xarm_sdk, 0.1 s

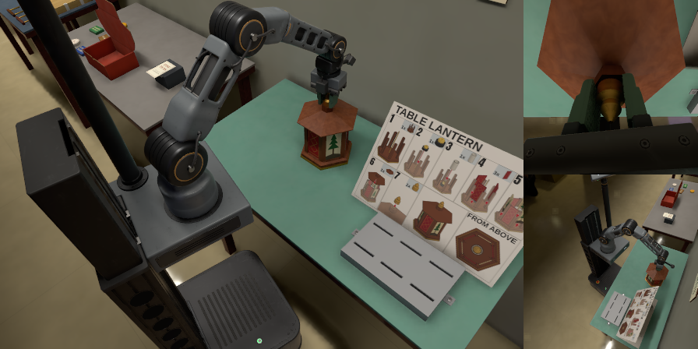R 572 102 1006, 0 0 -100, 40 -92 0, 28. Base. Camera -14 -669 1754, 26 62 -74, 86 -49 -11
arm.set_servo_cartesian([571.7, 101.8, 1005.9, 180.0, 0.2, 23.6])
arm.set_gripper_position(254)
base.move(0.0, 0.0, 0.0)

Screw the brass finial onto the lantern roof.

arm.set_servo_cartesian([571.2, 101.0, 1003.9, 180.0, 0.2, 23.6])
arm.set_gripper_position(390)
